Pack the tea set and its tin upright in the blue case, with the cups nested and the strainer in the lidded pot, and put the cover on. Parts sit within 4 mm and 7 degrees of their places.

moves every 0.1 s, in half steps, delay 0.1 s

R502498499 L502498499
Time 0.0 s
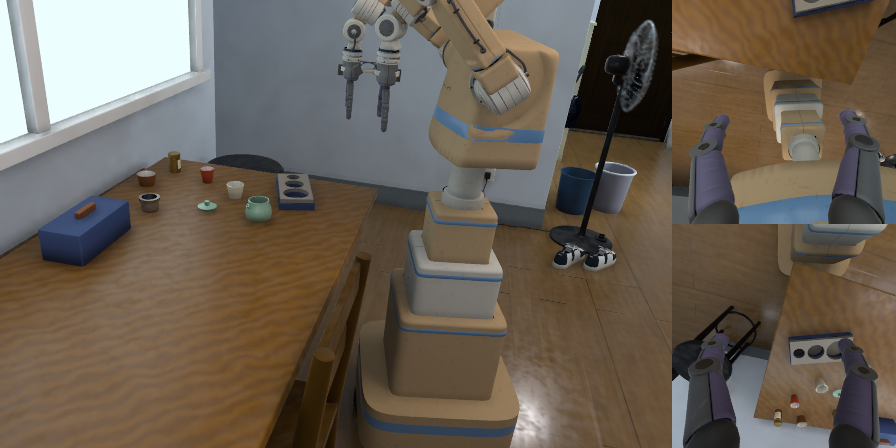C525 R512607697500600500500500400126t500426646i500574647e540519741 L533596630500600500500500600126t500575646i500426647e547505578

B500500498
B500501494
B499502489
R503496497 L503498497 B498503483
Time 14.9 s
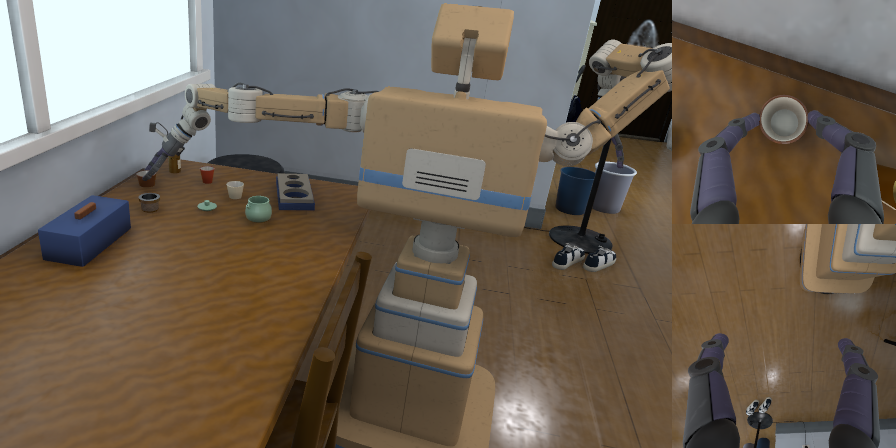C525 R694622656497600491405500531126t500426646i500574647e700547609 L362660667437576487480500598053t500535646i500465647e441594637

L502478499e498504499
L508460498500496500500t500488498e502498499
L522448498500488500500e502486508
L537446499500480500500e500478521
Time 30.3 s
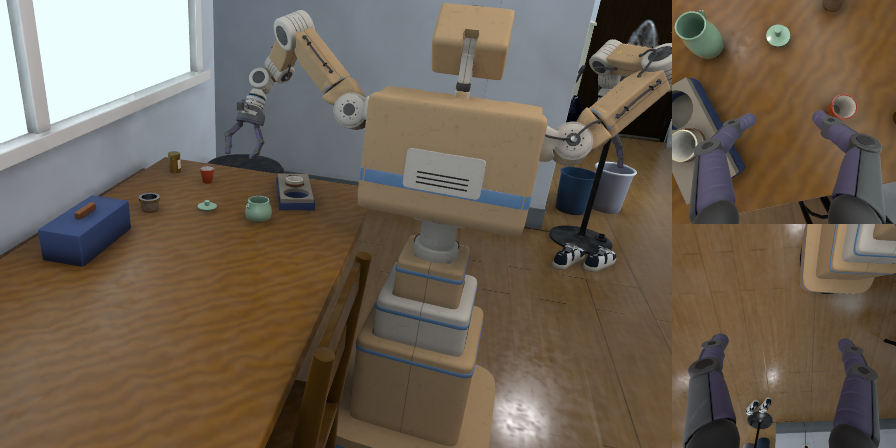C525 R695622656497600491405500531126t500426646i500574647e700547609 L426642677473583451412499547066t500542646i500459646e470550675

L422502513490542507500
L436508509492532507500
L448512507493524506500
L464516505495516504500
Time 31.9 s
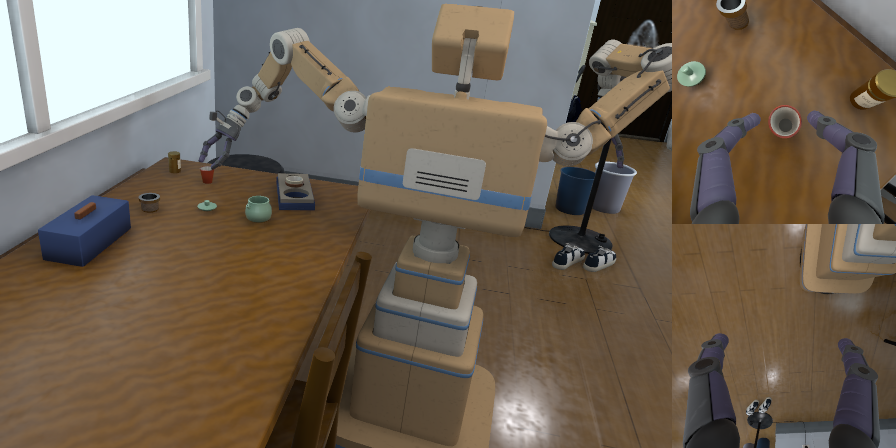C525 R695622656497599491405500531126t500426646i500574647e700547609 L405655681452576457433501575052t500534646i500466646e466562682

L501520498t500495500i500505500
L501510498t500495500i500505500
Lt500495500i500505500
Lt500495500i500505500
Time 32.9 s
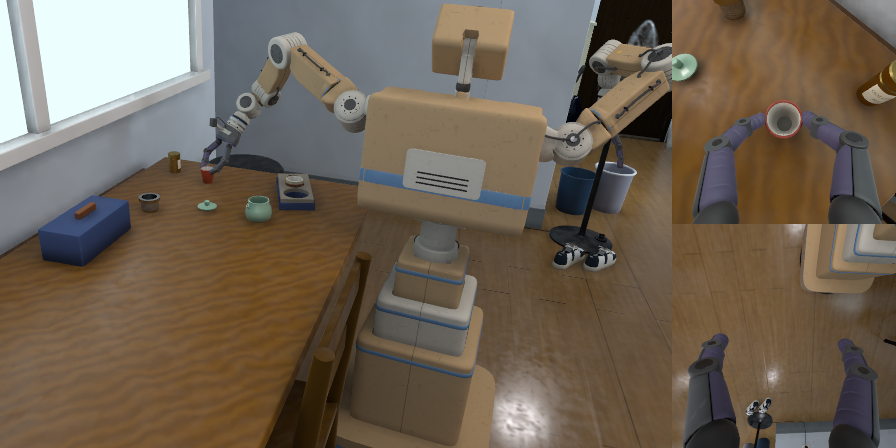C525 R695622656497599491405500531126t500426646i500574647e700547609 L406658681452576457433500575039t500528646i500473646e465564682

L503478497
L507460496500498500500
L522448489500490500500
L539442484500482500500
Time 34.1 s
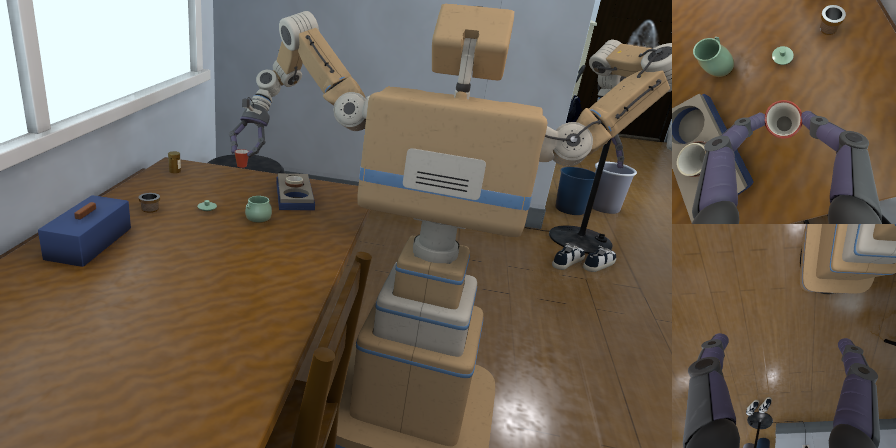C525 R695622656497599490405500531126t500426646i500574647e700547609 L438639672478577439406499533038t500527646i500472646e473548676

L588488486499460498500e502490493
L590490488499460498500
L587492491499462498500
L581494492499464498500e500494487
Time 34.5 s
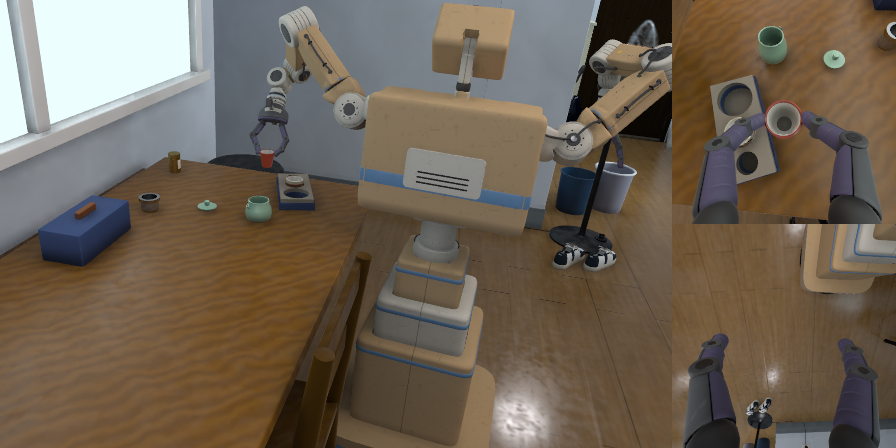C525 R695622656497600491405500531126t500426646i500574647e701547609 L458637669497577436400500505038t500527646i500472646e471546672

L569498494499468498500e499496490
L557504495499474498500
L539516499499482498500
L523526499500488500500
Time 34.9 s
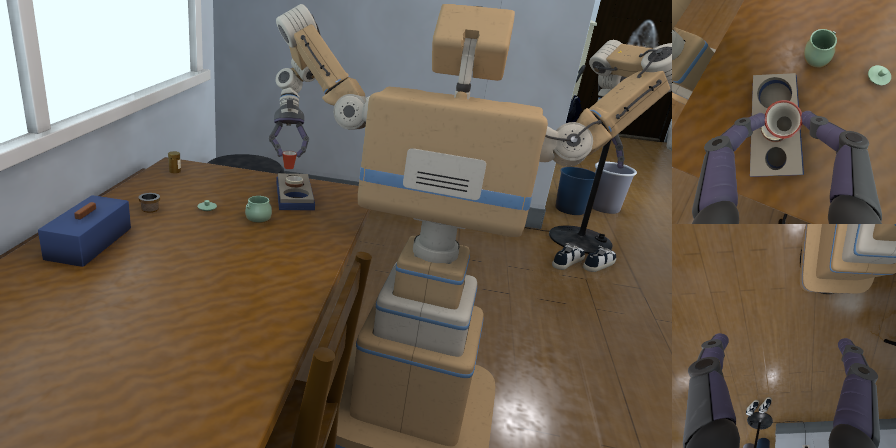C525 R695622656497599491405500531126t500426646i500574647e700547609 L472638669510577436401500484038t500527646i500472646e469547670

L512526498
L505522496
L501512498
hold
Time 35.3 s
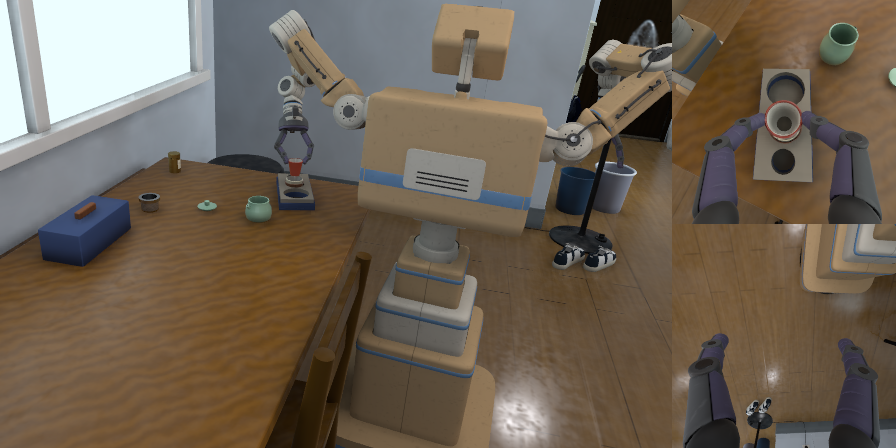C525 R695622656497599491405500531126t500426646i500574647e700547609 L474643669512576437402500481038t500527646i500472646e466551671

hold
hold
L499502496
L499506496
L501516496
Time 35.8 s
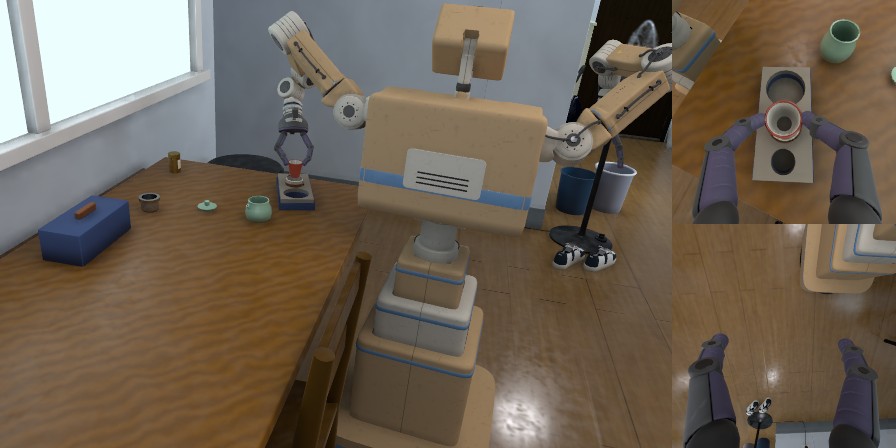C525 R695622656497600491405500531126t500426646i500574647e700547609 L474644669512576437402500480038t500527646i500472646e466551671

L501524498502500499500
L499530498
L499532498
L499528498
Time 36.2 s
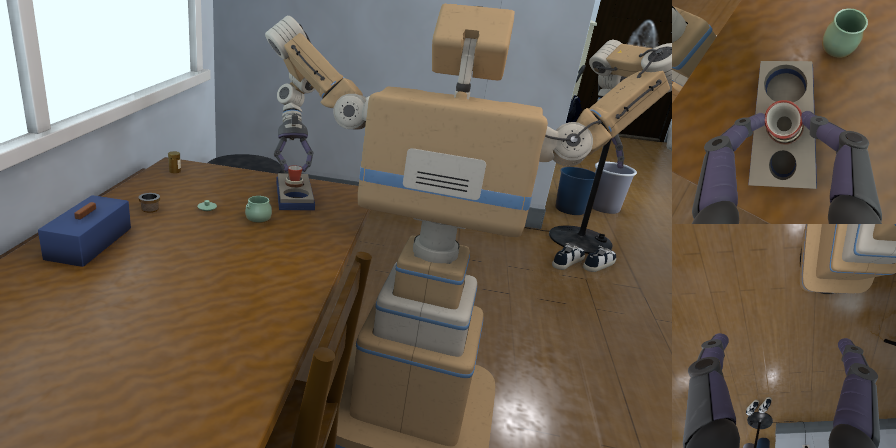C525 R695622656497600491405500531126t500426646i500574647e700547609 L474650668513577437402500480038t500527646i500472646e463556673

L501522498500500500500
L501510498
hold
hold
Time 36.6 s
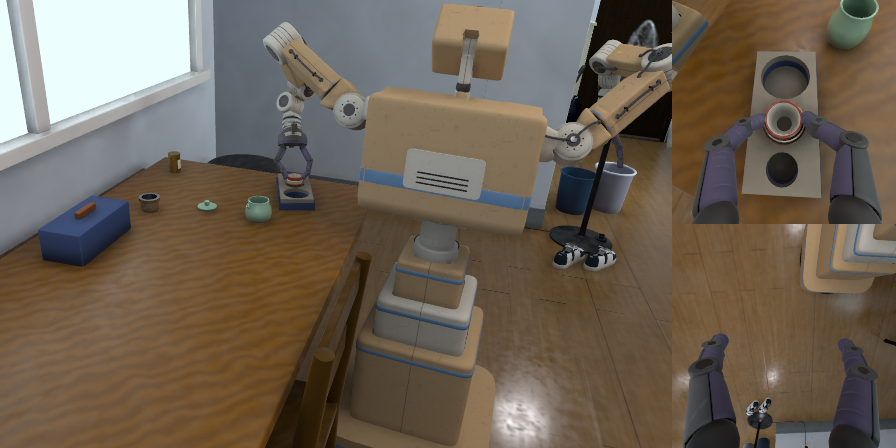C525 R695622656497600491405500531126t500426646i500574647e700547609 L474654668513576437402500480038t500527646i500472646e462558674

hold
Lt500494498i500508498
Lt500499500i500501500
L501498498t500502500i500498500
Lt500504500i500496500
Lt500507500i500494500
Lt500506500
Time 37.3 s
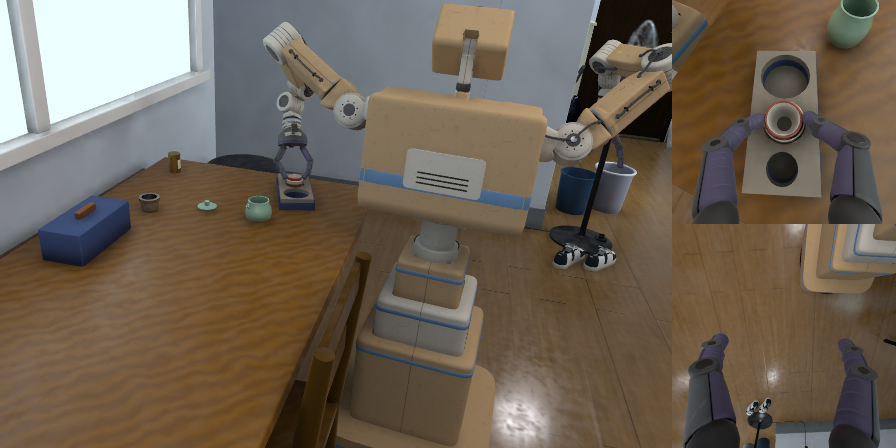C525 R695622656497599491405500531126t500426646i500574647e700547609 L474654668513577437402500480047t500532646i500468646e462558674

Li500497500
Lt500501500
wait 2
L498474499t500504500i500496500
L492450500502502499500
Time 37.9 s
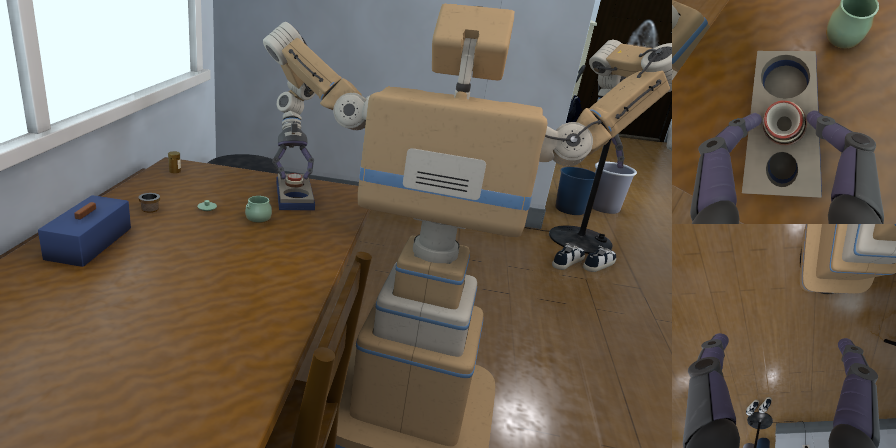C525 R695622656497599491405500531126t500426646i500574647e700547609 L474654668513577437402500480053t500535646i500465646e463557673

L476444505505508496500t500503500i500497500
L457452511509516495500
L436460517511524495500
L423468521513528494500
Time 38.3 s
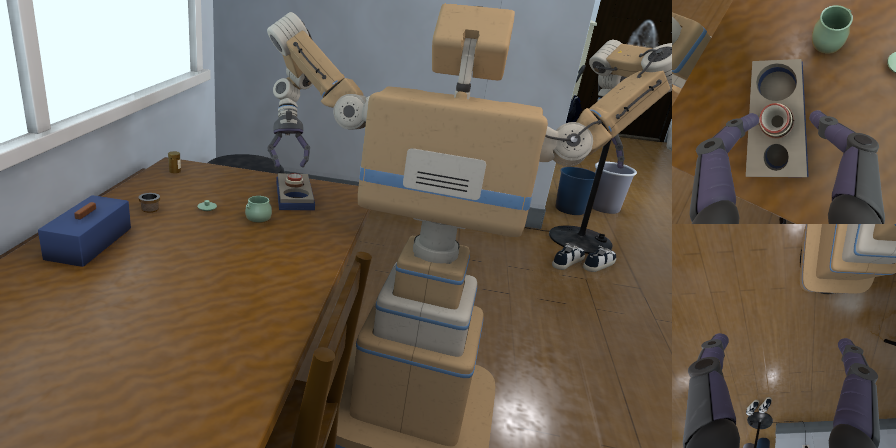C525 R695622656497600491405500531126t500426646i500574647e700547609 L467643671510580440401504489060t500539646i500462646e467549670

L419476522515532493500
L418480520515534493500
L423484521515536493500
L429488519513536496500e498502501
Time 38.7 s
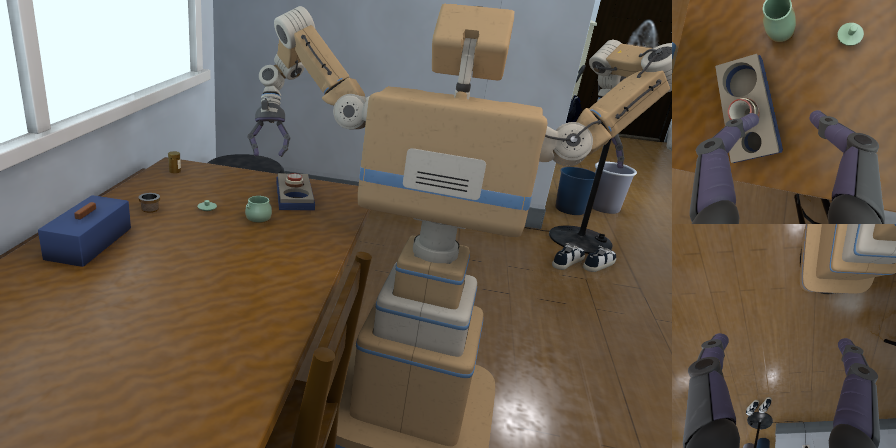C525 R695622656497599491405500531126t500426646i500574647e700547609 L449639676502585448401510513060t500539646i500462646e470546671

L430490519512536498500
L432492518512536498500
L434492518512536498500
L434494518510536499500
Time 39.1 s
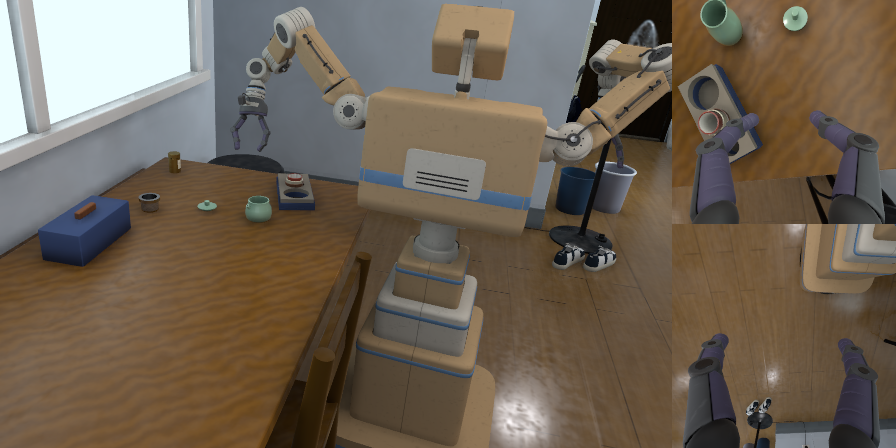C525 R695622656497599491405500531126t500426646i500574647e700547609 L433637681491590457409510540060t500539646i500462646e469547670

L436494517508536500500
L434494518509536502500
L434494518509536502500
L434494518507536502500
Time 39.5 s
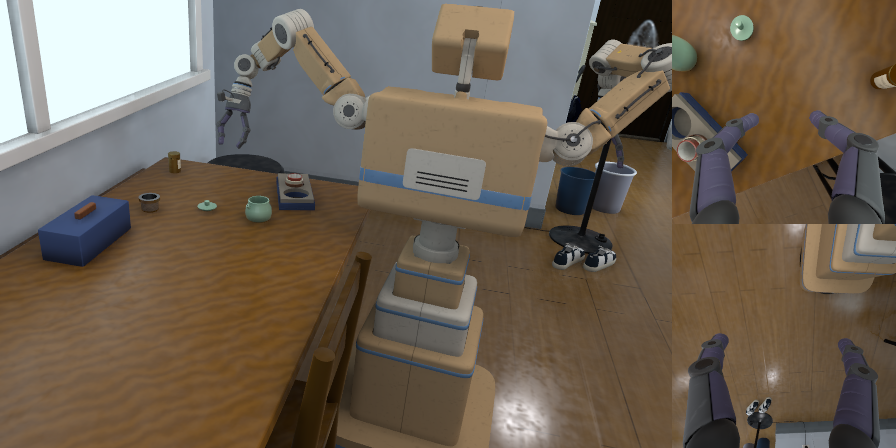C525 R695622656497599491405500531126t500426646i500574647e700547609 L419637685482592466423508563060t500539646i500462646e468548670

L432494518506538505500
L432494518506538505500
L429494519504536505500
L425496520504536507500
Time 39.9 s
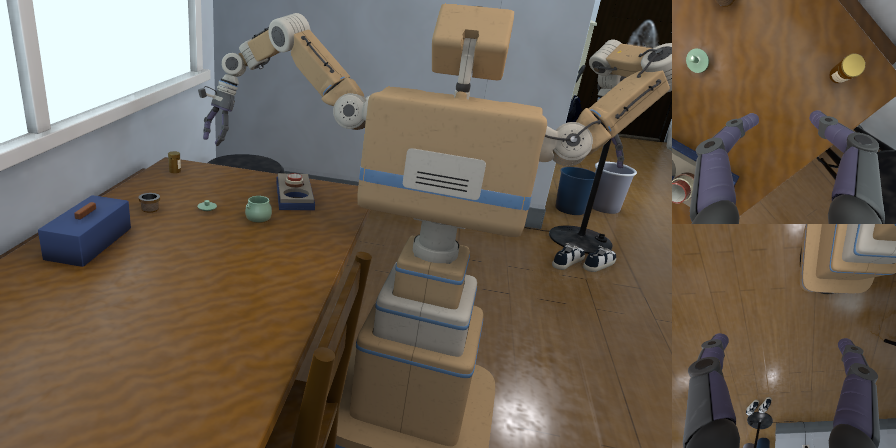C525 R695622656497600491405500531126t500426646i500574647e700547609 L403636690472593476443504582060t500539646i500462646e465552672

L423500521502536508500
L421502524502536508500
L427506520502530508500
L434508518502526508500
